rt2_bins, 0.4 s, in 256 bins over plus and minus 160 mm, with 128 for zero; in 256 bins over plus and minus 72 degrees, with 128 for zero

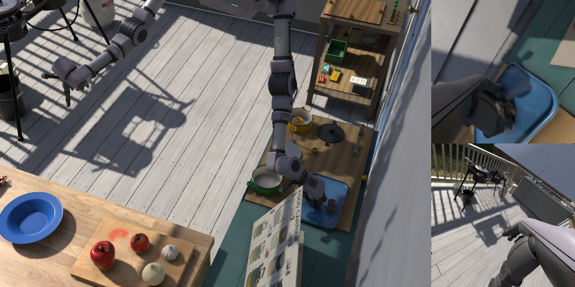R 576 -420 260, 13 -3 -99, -84 -53 -9, 96, tips 15 -12 123, 26 105 124, 5 106 125, -16 106 122, -40 102 103. L 369 597 33, -31 -2 -95, 7 -100 0, 24, tips 15 -28 125, 22 -67 125, 5 -66 126, -11 -40 62, -27 -38 56. Base. Camera 1545 869 1500, -60 -37 -71, -53 85 1

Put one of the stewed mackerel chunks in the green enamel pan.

0 128 128 128 128 128 128 0 128 128 128 128 128 128 128 128 128 128 128 128 128 128 128 127 126 144 128 128 127 230 128 128 128 128 128 128 128 128 128 128 127 127 128 127 126 128 128 128
